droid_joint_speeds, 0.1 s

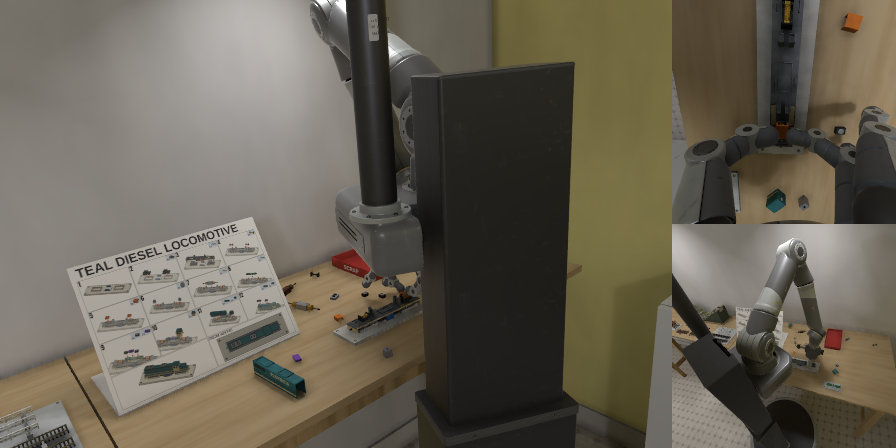R joints -18 53 -26 136 -76 -31 67, 366 -21 49, -5 11 -99, 91 41 0, 8, tips 0 -19 159, 30 108 171, 0 13 161, -30 96 176. Torso joints 963. Base. Camera -765 371 596, 94 -20 -29, -23 -97 -9

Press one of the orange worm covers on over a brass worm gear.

[-0.33, 0.09, -0.03, 0.08, 0.77, 0.19, -0.53, 1.00, 0.000, 0.000, 0.000, 0.000, 0.000, 0.000, 0.000, 0.000, 0.000, 0.000, 0.000, 0.000, 0.000, 0.000, 0.000, 0.00]
